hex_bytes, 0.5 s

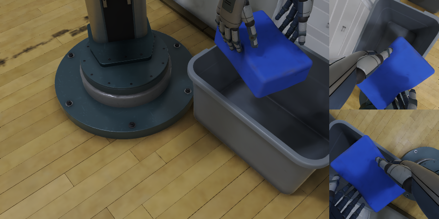R 222 539 687, 67 59 45, -47 81 -37, 24, tips 69 88 87, 31 123 108, 6 131 115, -20 123 109, -44 104 95. L 269 547 668, -70 67 -23, -62 -74 -26, 24, tips 69 -88 87, 31 -123 108, 6 -131 114, -20 -123 109, -44 -105 95. Camera 994, 0 79 61, 100 0 0

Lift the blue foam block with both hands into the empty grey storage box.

80C6769B58117A37B9E8C8008008008027ED8008008008008008008008008008007706AF6207F18677B8E89800800800808811809800800800800800800800800800
